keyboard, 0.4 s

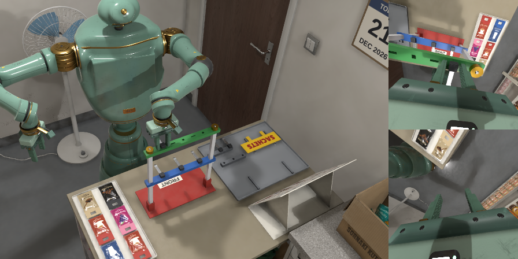R -516 1192 1042, 0 100 0, -16 0 -99, 55. L -46 1146 1070, 2 100 -4, -87 0 -49, 32. Base. Camera 1543, 5 70 71, 100 -7 0

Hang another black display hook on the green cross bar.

L> a1 r14
